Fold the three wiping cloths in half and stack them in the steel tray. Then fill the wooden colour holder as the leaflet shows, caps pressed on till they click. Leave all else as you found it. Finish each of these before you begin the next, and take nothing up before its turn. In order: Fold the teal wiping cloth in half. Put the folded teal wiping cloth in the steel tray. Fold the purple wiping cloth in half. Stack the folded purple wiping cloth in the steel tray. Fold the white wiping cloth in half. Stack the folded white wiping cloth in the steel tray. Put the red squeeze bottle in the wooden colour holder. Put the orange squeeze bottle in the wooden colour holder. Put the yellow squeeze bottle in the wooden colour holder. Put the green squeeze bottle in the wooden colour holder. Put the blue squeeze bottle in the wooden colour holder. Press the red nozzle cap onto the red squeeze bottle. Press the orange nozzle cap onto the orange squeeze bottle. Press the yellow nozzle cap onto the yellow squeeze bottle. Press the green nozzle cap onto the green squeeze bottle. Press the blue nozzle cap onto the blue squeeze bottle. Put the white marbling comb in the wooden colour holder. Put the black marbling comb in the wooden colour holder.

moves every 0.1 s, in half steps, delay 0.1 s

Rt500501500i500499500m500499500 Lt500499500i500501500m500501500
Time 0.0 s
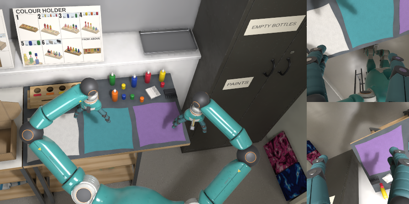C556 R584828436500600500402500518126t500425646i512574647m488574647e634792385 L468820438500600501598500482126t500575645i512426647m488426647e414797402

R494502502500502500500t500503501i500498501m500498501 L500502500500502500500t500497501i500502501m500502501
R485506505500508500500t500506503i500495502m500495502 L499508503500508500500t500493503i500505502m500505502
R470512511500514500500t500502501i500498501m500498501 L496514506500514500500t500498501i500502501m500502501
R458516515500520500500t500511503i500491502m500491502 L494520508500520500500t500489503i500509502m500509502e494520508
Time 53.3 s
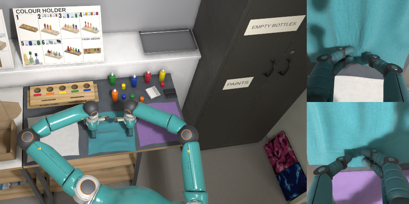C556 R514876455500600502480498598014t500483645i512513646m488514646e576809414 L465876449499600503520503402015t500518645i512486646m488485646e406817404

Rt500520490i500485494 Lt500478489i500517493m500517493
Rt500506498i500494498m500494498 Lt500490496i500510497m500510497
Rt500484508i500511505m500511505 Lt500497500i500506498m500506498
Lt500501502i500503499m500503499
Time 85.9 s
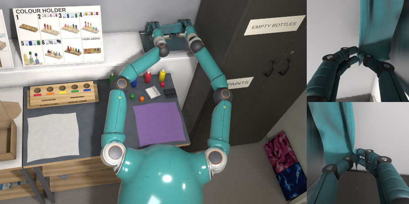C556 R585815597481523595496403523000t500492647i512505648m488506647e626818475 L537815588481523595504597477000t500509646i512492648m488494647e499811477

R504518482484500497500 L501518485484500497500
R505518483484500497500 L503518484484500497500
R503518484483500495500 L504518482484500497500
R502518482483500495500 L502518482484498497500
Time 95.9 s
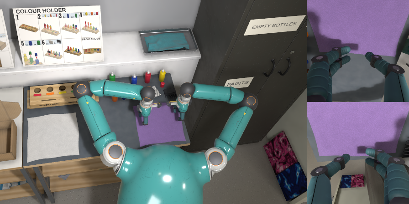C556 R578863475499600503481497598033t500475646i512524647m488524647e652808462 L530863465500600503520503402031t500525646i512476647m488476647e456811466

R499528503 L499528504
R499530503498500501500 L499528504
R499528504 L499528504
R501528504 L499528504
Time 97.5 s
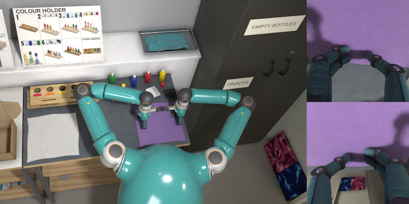C556 R578876476499600502480498598030t500475646i512521647m488524647e652814465 L530876467500600503519503402031t500525646i512476647m488478647e456817468

Rt500505500i500495500m500493499 Lm500506500
Rt500506500i500495500m500493499 L500504500m500506500
Rt500501500i500494500m500494500 L500504500m500502499
Ri500494500m500495500 Lt500496499i500503499m500504498
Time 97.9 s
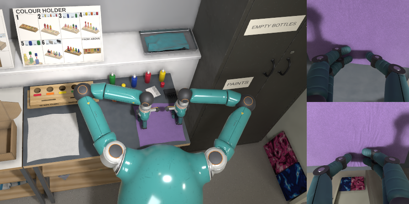C556 R578876476499600502480498598021t500478646i512516647m488517647e652814465 L529876467500600503519503402029t500525645i512477647m488481647e456817468

Ri500494500m500495500 Li500504499
Ri500494500m500494500 Lt500499501i500503500m500504500
Ri500494500m500495500 Lt500498501i500503500
Ri500494500m500494500 Lt500498501i500503501m500504500
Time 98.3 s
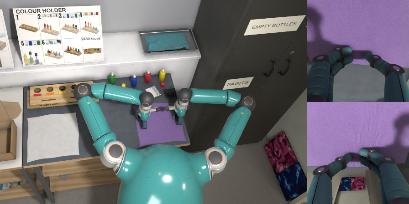C556 R578876476499600502480498598016t500478646i512509647m488512647e652814465 L529876467500600503519503402024t500522644i512480646m488482646e456817468

Ri500494500m500494500 Lt500496501i500504501m500505500
Ri500494500m500494500 Lt500496500i500504500
Rm500493499 Lt500495500i500505500m500506500
Rt500505498i500497498m500496498 Lt500499500i500505500m500506500
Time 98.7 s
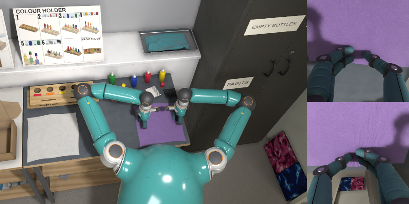C556 R578876476499600503480497598010t500478646i512502647m488508648e652814465 L530876467500600503519503402019t500521646i512484647m488485647e456817468

Rt500507498i500497498m500494497 Li500505500m500506499
Li500505500m500504499
Li500505500m500502499
Rm500497499 Li500505500
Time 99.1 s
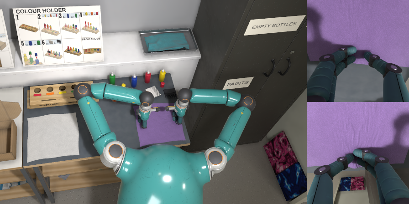C556 R578876476499600503480497598002t500483644i512499646m488504646e652814465 L530876467500600503519503402015t500521646i512490647m488489647e456817468

Li500505500
Li500506500
Li500506500
Ri500499500 Lt500497499i500502499m500502500
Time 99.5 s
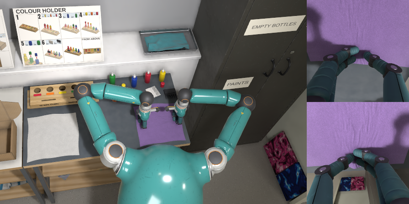C556 R578876476499600502480497598000t500483644i512499646m488503646e652814465 L530876467500600503519502402012t500521646i512494647m488489647e456817468

Lt500493498i500504498m500504499
hold
Lm500503499
Li500502499m500503499
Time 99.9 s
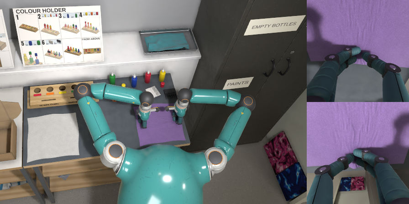C556 R578876476499600502480498598000t500483644i512498646m488503646e652814465 L530876467500600503520503402005t500516645i512498646m488490646e456817468

Lm500503499
hold
Lt500499500i500501500m500503499
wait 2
R504496501 L499498498t500499500
R508492499 L500492500i500501500m500503500
R509490501t500502500 L500488500t500499500
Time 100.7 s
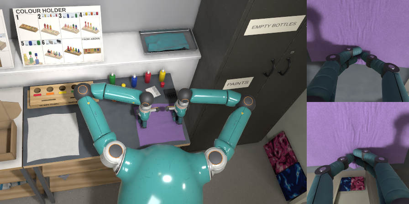C556 R578876476499600502480498598000t500484644i512498646m488502645e652814464 L529876467500600503519503402000t500514644i512500645m488492646e456817468

R509488501t500501500 L500488500
Rt500497501i500507501m500506501 Lt500503501i500493501m500495501
R502498499t500490501i500520502m500518502 L500498500t500511501i500481502m500485501
Rt500486501i500526501m500525501 Lt500515501i500476501m500479501
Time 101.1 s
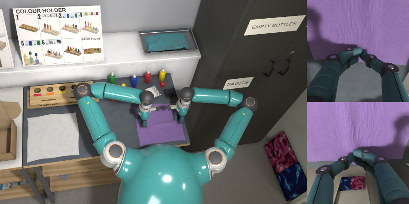C556 R580874476499600502480497598000t500485644i512499646m488502645e654813463 L529874467500600503519503402000t500513644i512500646m488494646e456816468

Ri500524500m500521500 Li500478500m500483500
Lt500507500
hold
Rm500502500 Lm500498500
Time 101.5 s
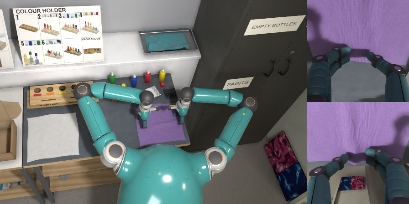C556 R580874476499600502480498598037t500472645i512525647m488526646e654813463 L529874467500600503519503402036t500528645i512475646m488474647e456816468

Ri500501500
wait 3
R499502498
R499504496i500499500
R501506496
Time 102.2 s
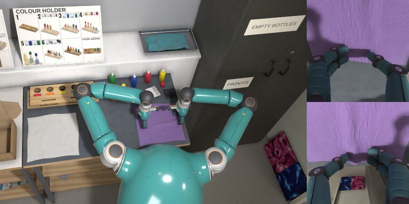C556 R580874476499600502480498598040t500471645i512528646m488528646e654813463 L529874467500600503519503402039t500529645i512472646m488472646e456816468

R501506496t500504500i500497500m500498500
R501506496t500502500i500499500
R500506494t500503500i500498500m500498500
R501506496t500499500i500500501
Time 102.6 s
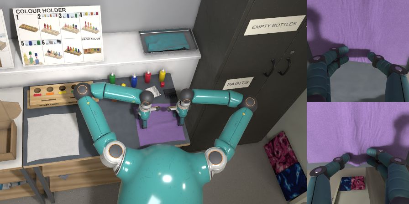C556 R580876475499600502480498598036t500473645i512526646m488526646e654814463 L529874467500600503519503402039t500529645i512472646m488472646e456816468

R499506498i500500501
R499504498497500499500i500501500
hold
R499502498500500500500m500501500
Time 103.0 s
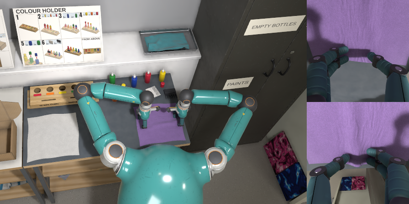C556 R580876474500600502481498598036t500473645i512527647m488526646e654814464 L529874467500600503519503402039t500529645i512472646m488472646e456816468

hold
Ri500499500m500500501
Rt500503501i500496500m500497501
Rt500504501i500495500m500496501
Rt500504500i500495500m500495500
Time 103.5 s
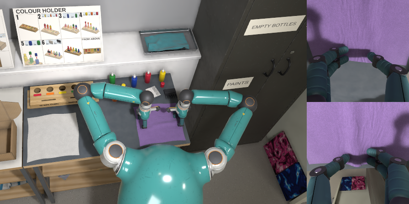C556 R580876474500600502481498598035t500474645i512526647m488526647e654814464 L529874467500600503519503402039t500529645i512472646m488472646e456816468

Rt500506500i500495500m500494500
Rt500506500i500495500m500493500
Rt500506500i500495500m500498499
Rt500506500i500495500
